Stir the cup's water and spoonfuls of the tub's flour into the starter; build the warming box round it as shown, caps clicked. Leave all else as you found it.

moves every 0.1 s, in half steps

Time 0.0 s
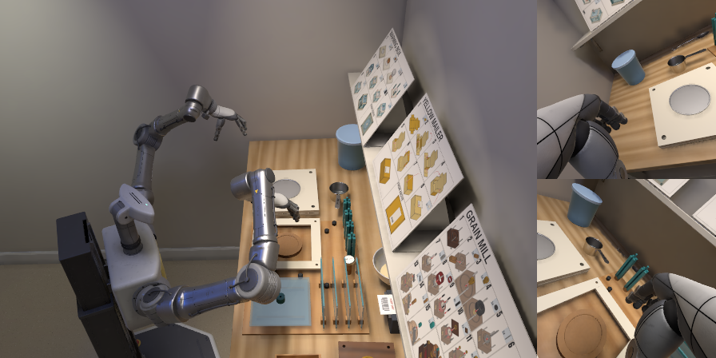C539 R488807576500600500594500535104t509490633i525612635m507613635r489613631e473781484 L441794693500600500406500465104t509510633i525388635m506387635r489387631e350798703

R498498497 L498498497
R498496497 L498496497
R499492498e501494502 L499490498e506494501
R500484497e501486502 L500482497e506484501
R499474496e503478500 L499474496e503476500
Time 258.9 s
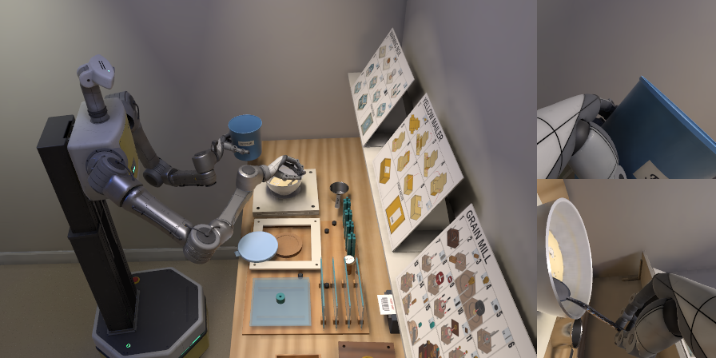C539 R510810642584554498526462589002t517542634i525560635m506560633r489558631e425796541 L452815710592523531532500405104t508514630i525378628m507379631r489381629e350848706

R511496530t493519493e517496532 Lt494473502
R499498534t493519493e513502530 Lt494473502
R486498534t493519493 Lt494473502r500510503
R474496528t493519492 Lt494473502
R466496519t493519492 Lt494473502
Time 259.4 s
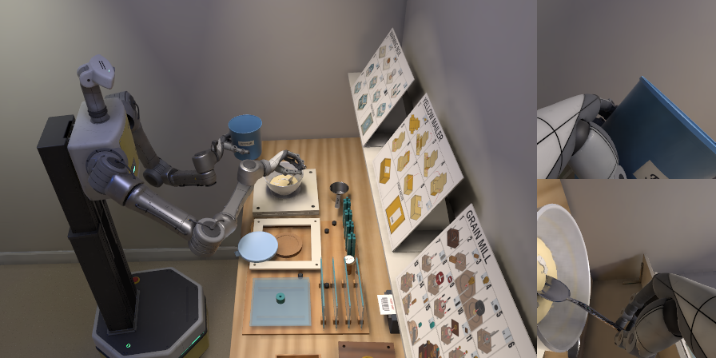C539 R509810650584554498527462588002t517542634i525560635m506560633r489558631e428796548 L452815710592523531532500405104t508514630i525378628m507379631r489381629e350848706

R462498507t493519492 Lt494473502r501509502
R461498495t493519492 Lt494473502
R473494485t493519493 Lt494473502
R492488476t493519493 Lt494473502
R502482476t493519493 Lt494473502r500510503
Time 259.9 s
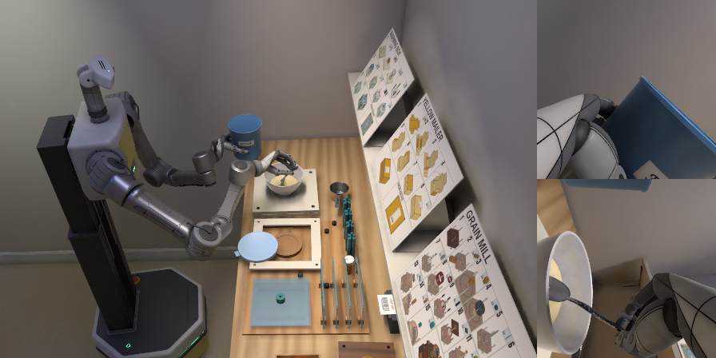C539 R502809648585553498526462589002t517542634i525560635m506560633r489558631e425797544 L452815710592523531532500405104t508514630i525378628m507379631r489381629e350848706

R505476481t493519492 Lt494473502
R506472488t493519492r499498499 Lt494473502
R506470495t493519492 Lt494473502r501509502
R506468498t493519493 Lt494473502
R507466499t493519493e516468501 Lt494473502
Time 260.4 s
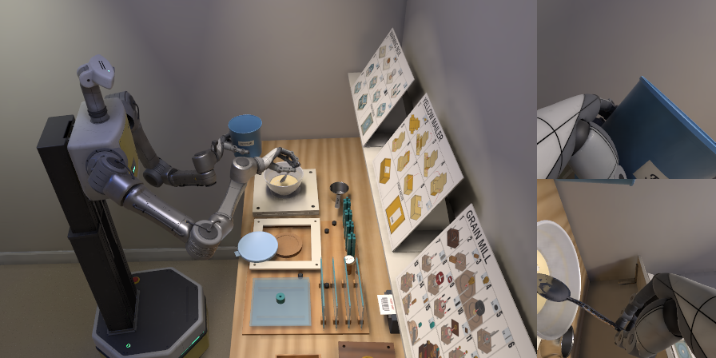C539 R505802645584553498526462588002t517542634i525560635m506560633r488558631e427792542 L452815710592523531532500405104t508514630i525378628m507379631r489381629e350848706

R507470502t493519493 Lt493473502r500510503
R504474502t493519492 Lt493473502
R501482502t493519492 Lt493473502
Rt493519492 Lt493473502r501509502
Rt493519492 Lt493473502
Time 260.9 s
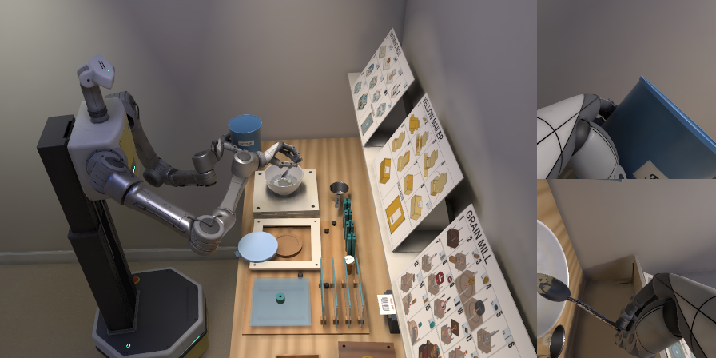C539 R506797645584554498527462588002t517542634i525560635m506560633r488558631e429787542 L452815710592523531532500405104t508514630i525378628m507379631r489381629e350848706

R497498500t493519492 Lt493473502
Rt493519493 Lt493473502
Rt493519493 Lt493473502r500510503
Rt493519493 Lt493473502
Rt493519492r500499500 Lt493473502
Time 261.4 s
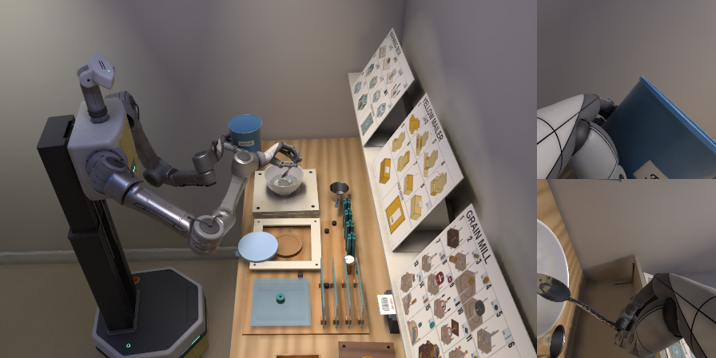C539 R506797645584554498526462588002t517542634i525560635m506560633r488558631e429787542 L452815710592523531532500405104t508514630i525378628m507379631r489381629e350848706

Rt493519492 Lt493473502r501509502
Rt493519492 Lt493473502
Rt493519493r501497499 Lt493473502
R499504511498502497500t493518493 Lt493473502r500510503
R500512526492502493500t493518493 Lt493473502
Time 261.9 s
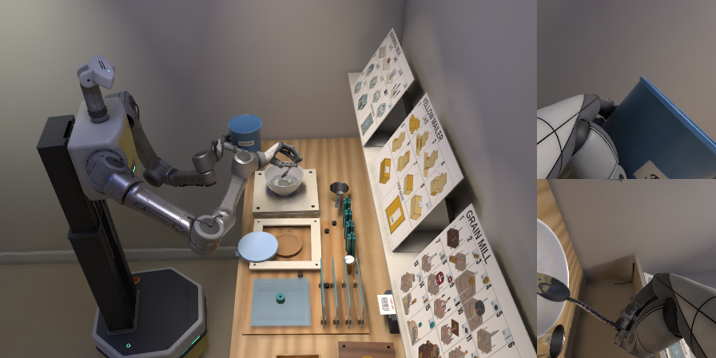C539 R506797646585553497527462589002t517542634i525560635m506560633r489558631e429788543 L452815710592523531532500405104t508514630i525378628m507379631r489381629e350848706

R499516538488504491500t493519492 Lt493473502
R499518541490504490500t493519493 Lt493473502r501509502
R497522535491502492500t493519493 Lt493473502
R494524528494502495500t493519493 Lt493473502
R492522522t493519492 Lt493473502
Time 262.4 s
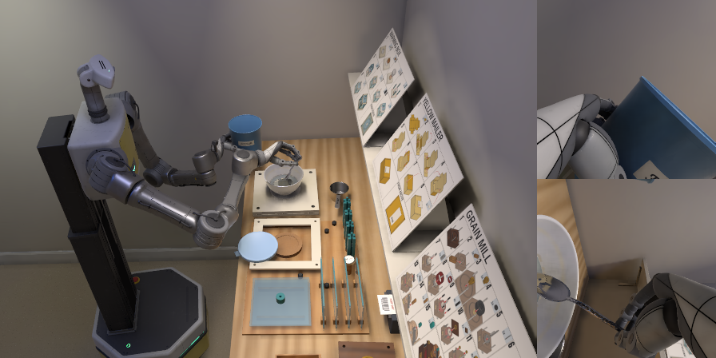C539 R507803655588546490527468591002t517542634i525560635m506561633r489558631e431793553 L452815710592523531532500405104t508514630i525378628m507379631r489381629e350848706

R491522515t493519492 Lt493473502r500510503
R485512509t493519492 Lt493473502i500517505
R478502507t493518493 Lt493473502
R468498497t493518493e497502492 Lt493473502r501509502
R456498486t493519493e492502481 Lt493473502
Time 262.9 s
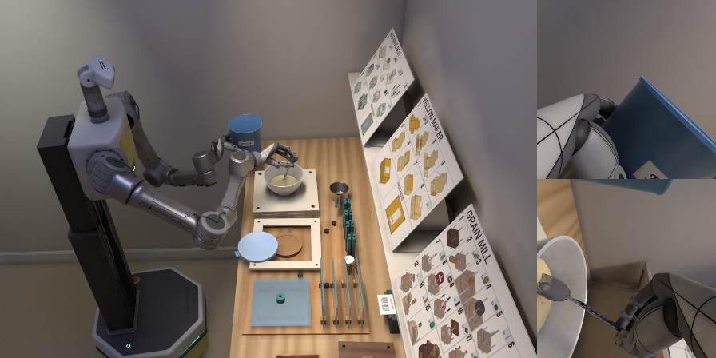C539 R502806657588546490527468591002t517542634i525560635m506561633r489558631e430796555 L452815710592523531532500405104t508514630i525378628m507379631r489381629e350848706

R458496472t493519493 Lt493473502
R466498460t493519493 Lt493473502r500510503
R483498455t493519492 Lt493473502
R498498451t493519492 Lt493473502
R513496455t493519492 Lt493473502r501509502
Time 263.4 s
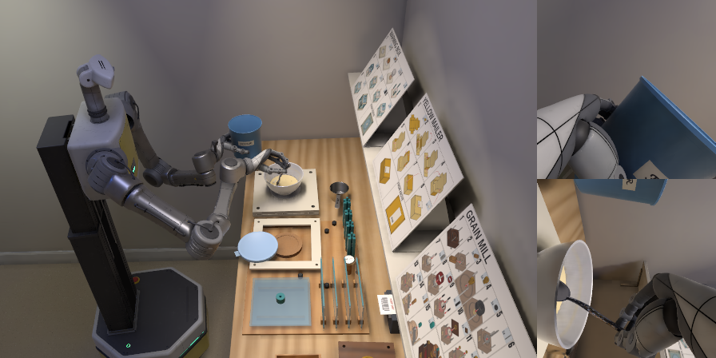C539 R496806647588546490527468591002t517542634i525560635m506561633r489558631e426796544 L452815710592523531532500405104t508514630i525378628m507379631r489381629e350848706

R524498459t493518493 Lt493473502
R535498470t493518493e500484480 Lt493473502
R543498484t493518493e506484495 Lt493473502r500510503
R546498500t493519493e511490511 Lt493473502
R544498514t493519493e515494526 Lt493473502
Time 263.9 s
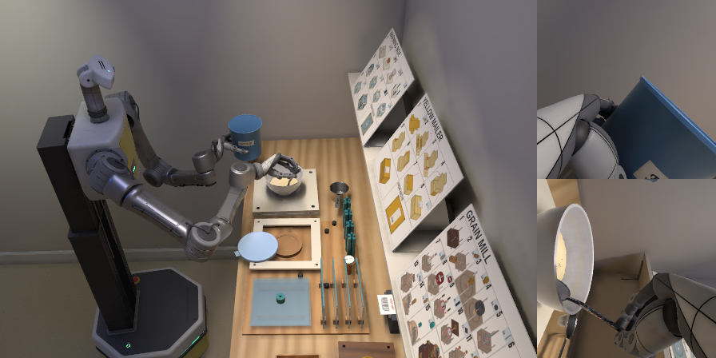C539 R506807640588546490527468591002t517542634i525560635m506561633r489558631e426793540 L452815710592523531532500405104t508514630i525378628m507379631r489381629e350848706

R535496529t493519492 Lt493473502r500509502
R525496539t493519492 Lt493473502
R506498544t493519492 Lt493473502
R489498544t493518493 Lt493473502r501510503
R477500536t493518493 Lt493473502
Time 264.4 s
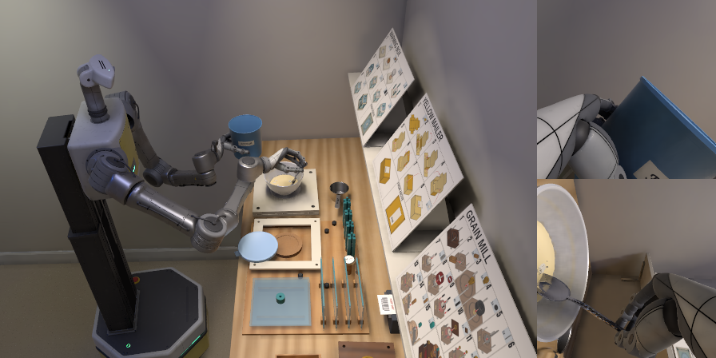C539 R512807650588546490527468591002t517542634i525560635m506561633r489558632e430793551 L452815710592523531532500405104t508514630i525378628m507379631r489381629e350848706

R468500527t493518493 Lt493473502
R464500515t493518493 Lt493473502r500509502
R462500504t493518493e496506498 Lt493473502m500513502
R468500495t493518493e496502488 Lt493473502
R473500488t493518493 Lt493473502r500510503
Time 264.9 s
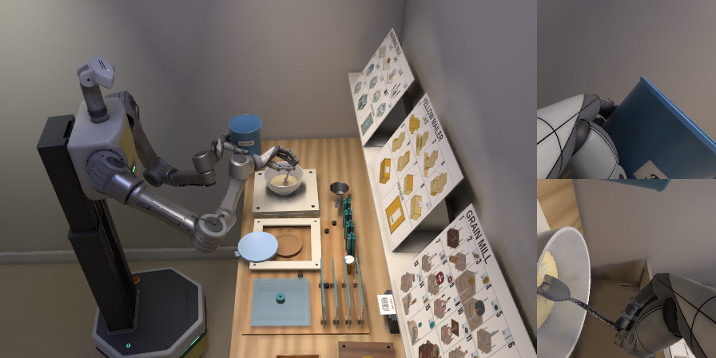C539 R504807654588546490527468591002t517542634i525560635m506561633r489558631e429796552 L452815710592523531532500405104t508514630i525378628m507379631r489381629e350848706

R478498482t493518493 Lt493473502
R483498478t493518493 Lt493473502
R490498477t493518493 Lt493473502r501509502
R497498477t493518493 Lt493473502
R506496478t493518493i498489496 Lt493473502
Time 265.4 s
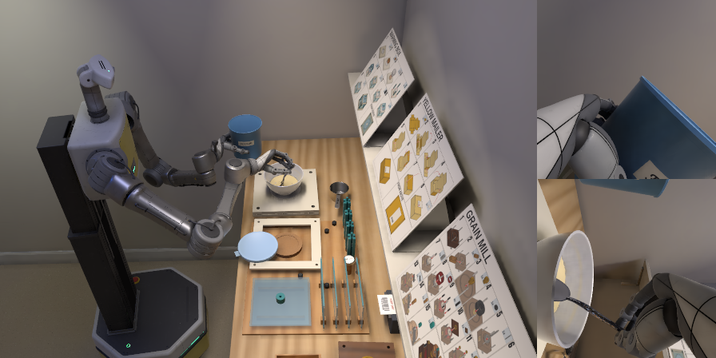C539 R500807648588546490527468591002t517542634i525560635m506561633r489558631e427796546 L452815710592523531532500405104t508514630i525378628m507379631r489381629e350848706

R511498479t493518493 Lt493473502r500510503
R516498482t493518493 Lt493473502
R520498487t493518492 Lt493473502
R525496496t493518492 Lt493473502r500509502
R530494502t493518492e510488510 Lt493473502
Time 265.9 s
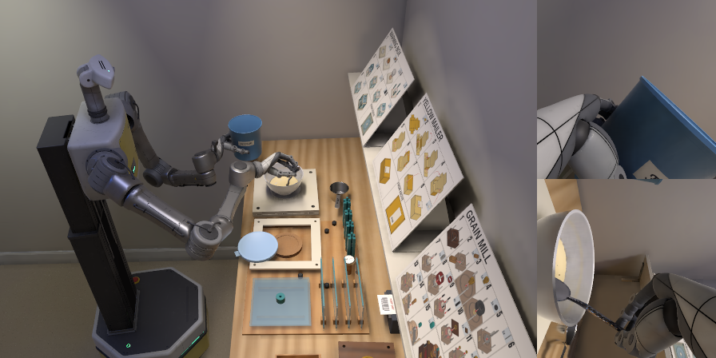C539 R505808644588546490527468591002t517542634i525560635m506561633r489558631e426795543 L452815710592523531532500405104t508514630i525378628m507379631r489381629e350848706

R528494514t493518493e515490519 Lt493473502
R526494523t493518493e515496529 Lt493473502r500510503
R517496532t493518493e515498536 Lt493473502
R508492542t493518493 Lt493473502
R490494543t493518493 Lt493473502r501509502
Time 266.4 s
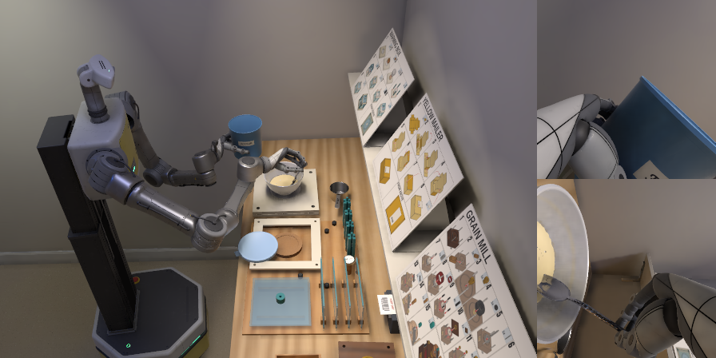C539 R512807651588546490527468591002t517542633i525560635m506560633r489558631e430793551 L452815710592523531532500405104t508514630i525378628m507379631r489381629e350848706

R476496541t493518493 Lt493473502
R478496527t493518493 Lt493473502
R489496509t493518493 Lt493473502r500510503
Rt493518493 Lt493473502
Rt493518493 Lt494473502
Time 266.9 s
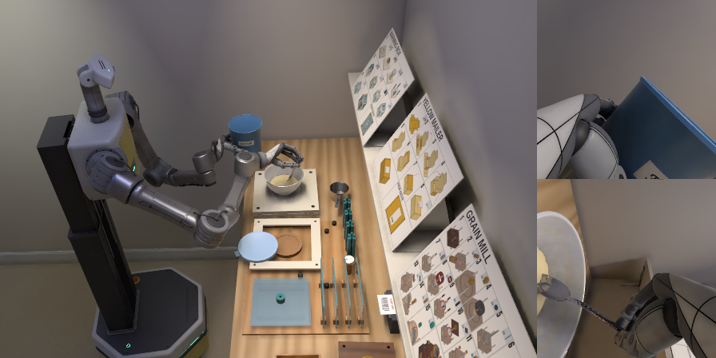C539 R509806656588546490527468591002t517542633i525560635m506560633r489558631e431794556 L452815710592523531532500405104t508514630i525378628m507379631r489381629e350848706

R497498500t493518493 Lt494473502i499517505r500509502
Rt493518493 Lt494473502
Rt493518493 Lt494473502
Rt494518493 Lt494473502r501510503
Rt494518493 Lt494473502r501511503
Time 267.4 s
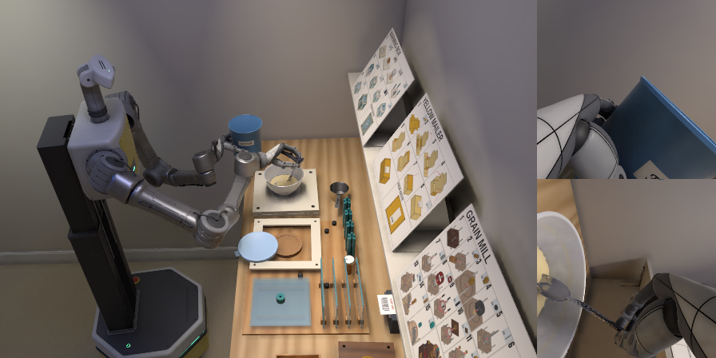C539 R509806656588546490527468591002t517542633i525560635m506560633r489558631e431794556 L452815710592523531532500405104t508514630i525378628m507379631r489381629e350848706

Rt494518493 Lt494473502
R496498501t494518493 Lt494473502r500509502
R478498504t494518493 Lt494473502
R458498508t494518493r499497499 Lt494473502
R450496501t494518493 Lt494473502r501510503
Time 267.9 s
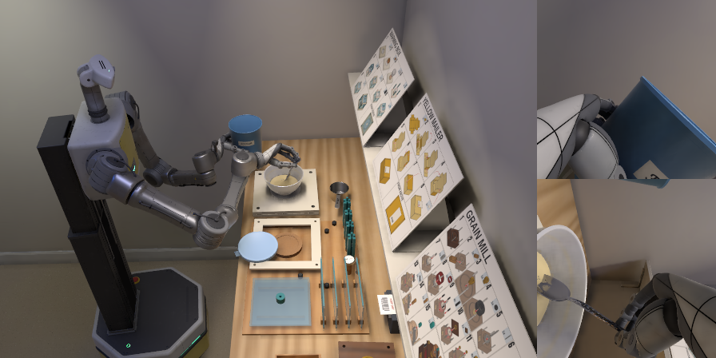C539 R505806657588546490527468591002t517542633i525560635m506560633r489558631e430796555 L452815710592523531532500405104t508514630i525378628m507379631r489381629e350848706

R452496487t494518493e492504481 Lt494473502r501511503
R459498471t494518493e490500467 Lt494473502
R469498461t494518493e485500461 Lt494473502r500509503
R484498454t494518493e484496457 Lt494473502
R498498451t494518493i498488495e484494457 Lt494473502
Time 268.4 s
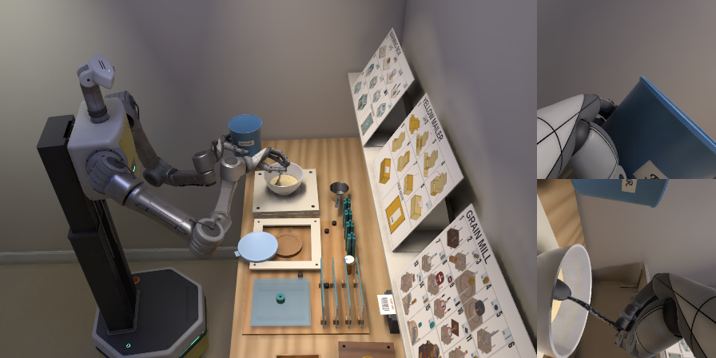C539 R496806651588546491526468591002t517542633i525560635m506560633r488557631e427796546 L452815710592523531532500405104t508514630i525378628m507379631r489381629e350848706

R513498455t494518493e488490461 Lt494473502
R526498459t494518493e492488471 Lt494473502
R538498471t494518493e498488484 Lt494473502
R543498484t494518493e505488496 Lt494473502
R544498501t494518493 Lt494473502
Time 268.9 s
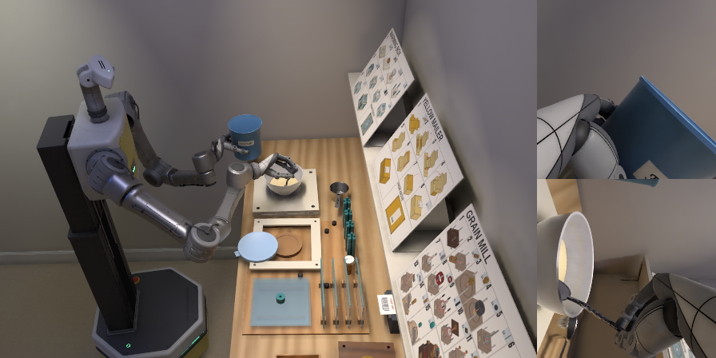C539 R504806640588546490527468591002t517542633i525560635m506560633r488557631e425793540 L452815710592523531532500405104t508514630i525378628m507379631r489381629e350848706

R542498515t494518493 Lt494473502r501509502
R536496530t494518493 Lt494473502
R526496540t494518493 Lt494473502
R511496547t494518493 Lt494473502
R497496548t494518493 Lt494473502
